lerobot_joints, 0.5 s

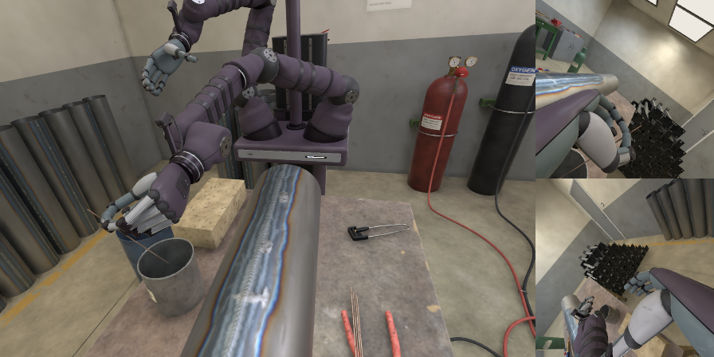R joints 46 -45 32 133 49 27 43, 451 -238 379, 72 61 -33, 51 -79 -34, 114, tips 15 -24 137, 21 109 141, 4 109 141, -13 110 136, -28 111 118. L joints -53 79 -58 59 51 -8 68, 868 -142 226, 67 -70 -27, -73 -68 -6, 0, tips 17 -34 121, 18 -46 123, 7 -36 71, -9 -34 63, -23 -34 56. Torso joints 535. Camera 1103 210 474, -82 -26 -51, -26 96 -8
{"right_j1.pos": 45.9, "right_j2.pos": -44.9, "right_j3.pos": 32.4, "right_j4.pos": 132.5, "right_j5.pos": 48.7, "right_j6.pos": 27.1, "right_j7.pos": 42.5, "right_grip.pos": 100, "right_thumb_x.pos": 15.1, "right_thumb_y.pos": -24.4, "right_thumb_z.pos": 137.4, "right_index_x.pos": 21.1, "right_index_y.pos": 109.2, "right_index_z.pos": 140.6, "right_middle_x.pos": 3.9, "right_middle_y.pos": 109.5, "right_middle_z.pos": 140.5, "right_ring_x.pos": -12.6, "right_ring_y.pos": 110.0, "right_ring_z.pos": 135.9, "right_little_x.pos": -28.1, "right_little_y.pos": 111.1, "right_little_z.pos": 118.2, "left_j1.pos": -53.4, "left_j2.pos": 79.3, "left_j3.pos": -57.6, "left_j4.pos": 58.7, "left_j5.pos": 51.0, "left_j6.pos": -8.3, "left_j7.pos": 68.2, "left_grip.pos": 0, "left_thumb_x.pos": 17.1, "left_thumb_y.pos": -34.5, "left_thumb_z.pos": 121.0, "left_index_x.pos": 17.7, "left_index_y.pos": -46.0, "left_index_z.pos": 122.6, "left_middle_x.pos": 7.0, "left_middle_y.pos": -36.1, "left_middle_z.pos": 71.4, "left_ring_x.pos": -9.1, "left_ring_y.pos": -34.0, "left_ring_z.pos": 62.5, "left_little_x.pos": -22.9, "left_little_y.pos": -33.5, "left_little_z.pos": 55.8, "t1.pos": 535.3}

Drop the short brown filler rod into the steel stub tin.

{"right_j1.pos": 45.9, "right_j2.pos": -44.9, "right_j3.pos": 32.4, "right_j4.pos": 132.5, "right_j5.pos": 48.7, "right_j6.pos": 27.1, "right_j7.pos": 42.6, "right_grip.pos": 100, "right_thumb_x.pos": 15.1, "right_thumb_y.pos": -24.4, "right_thumb_z.pos": 137.4, "right_index_x.pos": 21.1, "right_index_y.pos": 109.2, "right_index_z.pos": 140.6, "right_middle_x.pos": 3.9, "right_middle_y.pos": 109.5, "right_middle_z.pos": 140.5, "right_ring_x.pos": -12.6, "right_ring_y.pos": 110.0, "right_ring_z.pos": 135.9, "right_little_x.pos": -28.1, "right_little_y.pos": 111.1, "right_little_z.pos": 118.2, "left_j1.pos": -49.7, "left_j2.pos": 75.2, "left_j3.pos": -43.2, "left_j4.pos": 68.5, "left_j5.pos": 38.9, "left_j6.pos": -22.1, "left_j7.pos": 69.2, "left_grip.pos": 0, "left_thumb_x.pos": 17.2, "left_thumb_y.pos": -36.7, "left_thumb_z.pos": 120.3, "left_index_x.pos": 18.1, "left_index_y.pos": -43.5, "left_index_z.pos": 120.9, "left_middle_x.pos": 6.9, "left_middle_y.pos": -36.3, "left_middle_z.pos": 71.9, "left_ring_x.pos": -9.1, "left_ring_y.pos": -34.2, "left_ring_z.pos": 62.5, "left_little_x.pos": -22.9, "left_little_y.pos": -34.0, "left_little_z.pos": 55.4, "t1.pos": 535.4}
